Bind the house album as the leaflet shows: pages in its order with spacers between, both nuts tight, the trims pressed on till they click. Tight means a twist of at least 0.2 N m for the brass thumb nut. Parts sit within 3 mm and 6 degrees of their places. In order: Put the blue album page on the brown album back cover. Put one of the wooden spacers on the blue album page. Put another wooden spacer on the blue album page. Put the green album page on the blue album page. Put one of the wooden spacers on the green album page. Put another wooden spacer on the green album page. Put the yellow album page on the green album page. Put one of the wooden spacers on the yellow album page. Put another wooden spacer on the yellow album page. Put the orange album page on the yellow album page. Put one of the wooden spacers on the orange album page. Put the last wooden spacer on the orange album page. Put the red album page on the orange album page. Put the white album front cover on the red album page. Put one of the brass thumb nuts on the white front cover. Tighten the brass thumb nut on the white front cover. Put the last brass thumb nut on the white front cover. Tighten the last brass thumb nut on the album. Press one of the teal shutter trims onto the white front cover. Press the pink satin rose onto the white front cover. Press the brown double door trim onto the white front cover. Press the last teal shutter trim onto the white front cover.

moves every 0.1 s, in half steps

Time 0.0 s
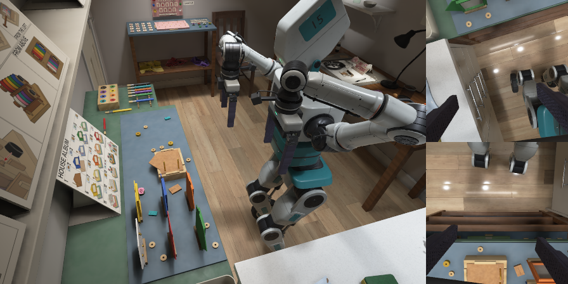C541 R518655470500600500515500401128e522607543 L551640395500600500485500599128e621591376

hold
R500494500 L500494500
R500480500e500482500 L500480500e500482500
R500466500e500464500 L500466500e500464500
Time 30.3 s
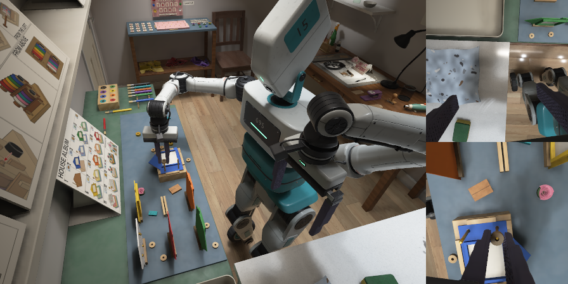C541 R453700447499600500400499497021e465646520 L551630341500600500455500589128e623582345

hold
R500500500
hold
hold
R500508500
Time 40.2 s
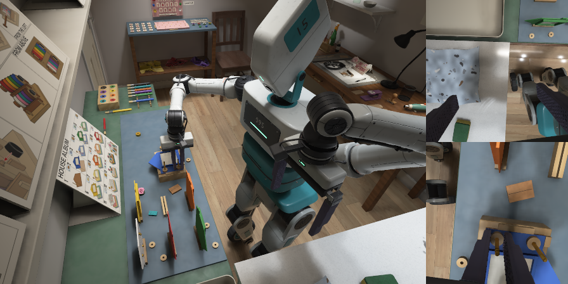C541 R467713451499600500404499471020e468652526 L551630341500600500455500589128e624582344

hold
hold
R500500500500500500510
hold
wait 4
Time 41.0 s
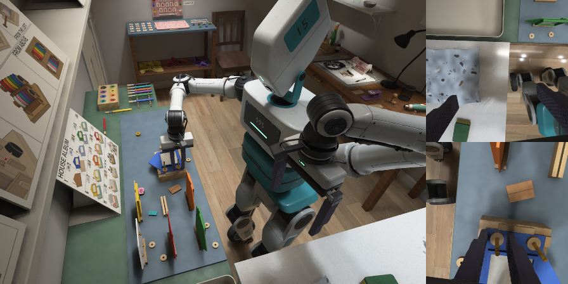C541 R467713451499600500404499472030e468652526 L551630341500600500455500589128e623582344

R500494500
R500486500
R501466497
R502444495499500498500
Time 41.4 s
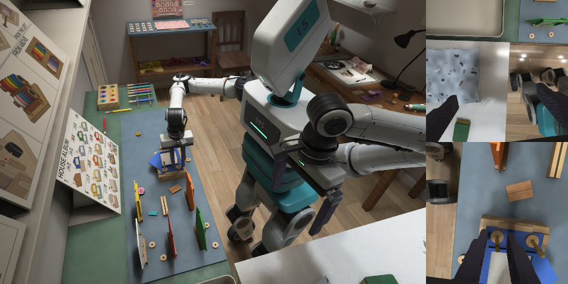C541 R467709451499600500404499472030e468650526 L551630341500600500455500589128e623582344

R505430482495500498500
R512426467488500497500
R519432448480498493500
R525444431475498491500e491484480
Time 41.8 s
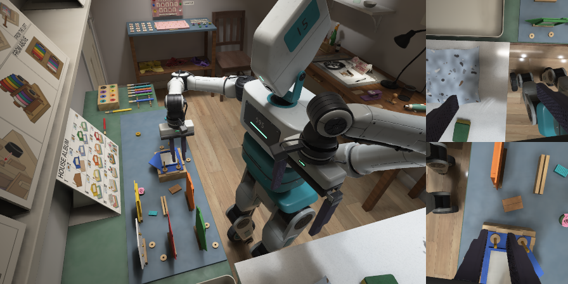C541 R470694444502600490404499471030e466646523 L551630341500600500455500589128e623582344

R529456420470500491500
R529462416468500492500
R531466415467500490500
R531470415466500491500
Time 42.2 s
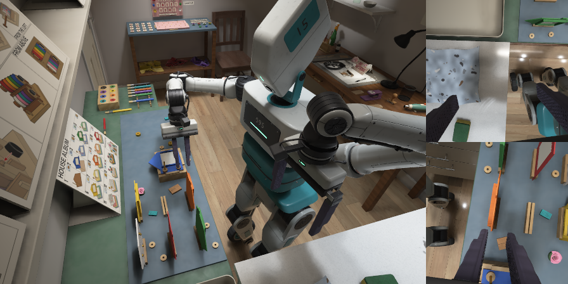C541 R477685425508594468404499471030e464646518 L551630341500600500455500589128e623582344

R531478415466498491500
R531484415466498491500
R531494415466500493500
R529506416466500493500
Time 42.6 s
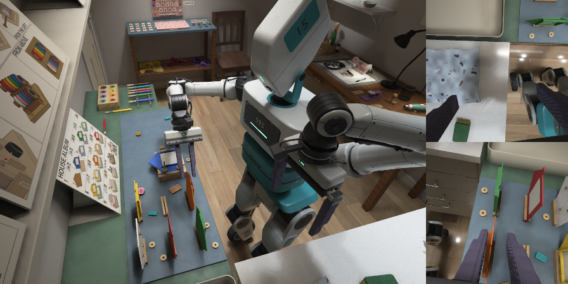C541 R484681406514583445404497471030e464652513 L551630341500600500455500589128e623582344

R530516422468500492500
R526524430473500492500
R519524448478500494500
R512518471486500497500
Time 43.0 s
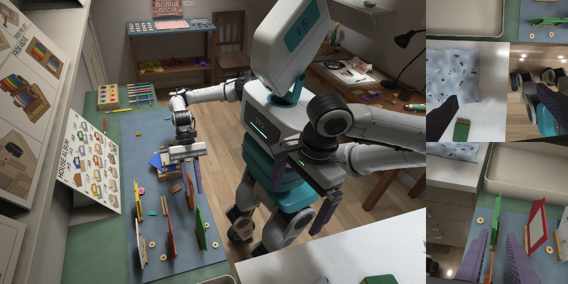C541 R489685391519569430404497471030e466662509 L551630341500600500455500589128e623582344

R504512489
hold
hold
hold
R500504496
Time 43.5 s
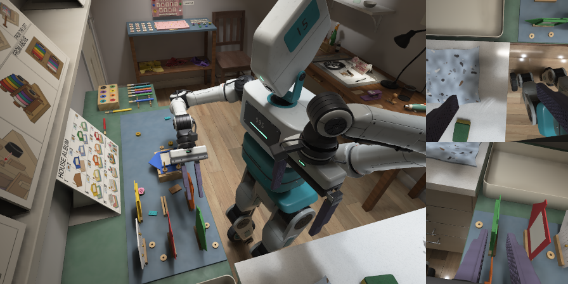C541 R490687390519567428404497471030e466663509 L551630341500600500455500589128e623582344

R502510490
R505518482
R506522478
R505518482
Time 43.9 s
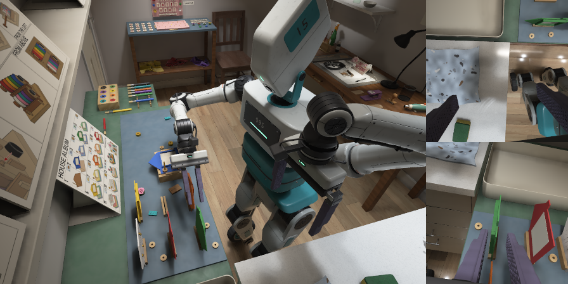C541 R491690386519567428404497471030e467665506 L551630341500600500455500589128e623582344

R504512489
R502506495498500501500
hold
hold
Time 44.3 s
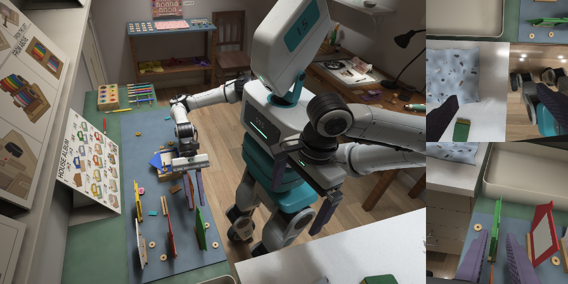C541 R491692385519567428404496471030e467667505 L551630341500600500455500589128e623582344

hold
R500500500500500500469
hold
hold
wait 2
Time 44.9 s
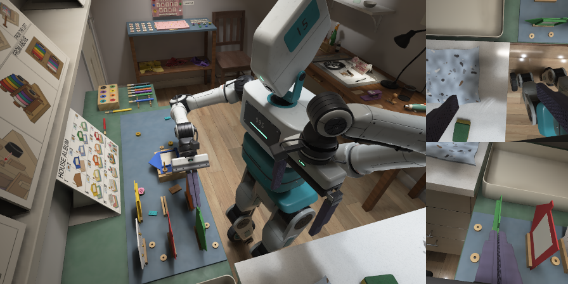C541 R491692385519567428404496471001e467667505 L551630341500600500455500589128e623582344

hold
R500494500
R500484500
R500464500
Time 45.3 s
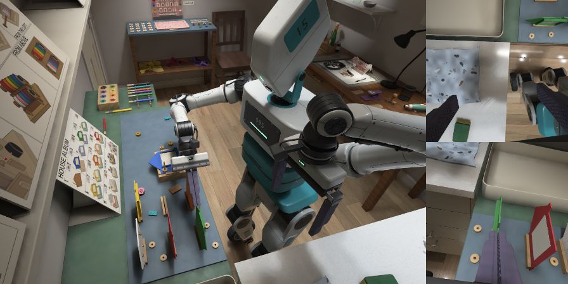C541 R491689385519567428404496471001e467666505 L551630341500600500455500589128e623582344

R500442500e487466490
R498422501e484454487
R496408506499500498500
R490404517498504494500
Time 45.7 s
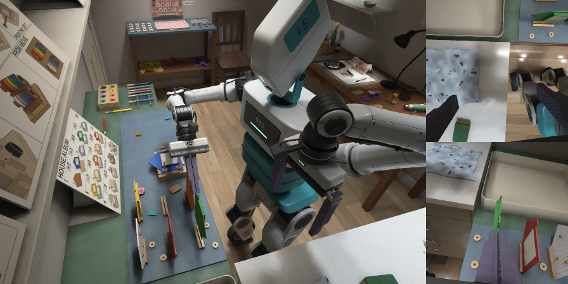C541 R491671386519566428404497472001e464657502 L551630341500600500455500589128e623582344

R477410534495508489500
R468420551492510486500
R459432566490512482500
R454448574489514481500
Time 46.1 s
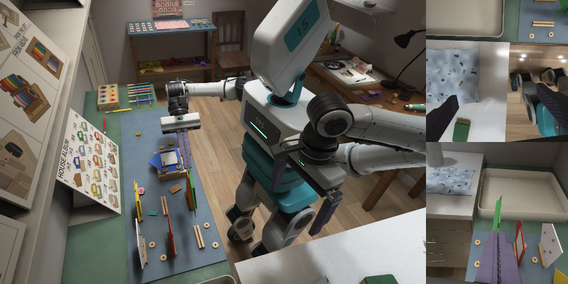C541 R483654398520559422402507480001e464652513 L551630341500600500455500589128e624582344

R450464580489516479500
R447478584487518475500
R443494585487520475500
R443506585487520475500
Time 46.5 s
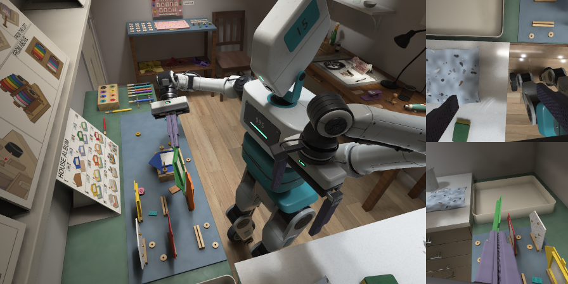C541 R471651417518548414403523493001e474653536 L551630341500600500455500589128e624582344

R443514585486520473500
R442518582486520473500
R443518579486520473500
R447520575486520473500
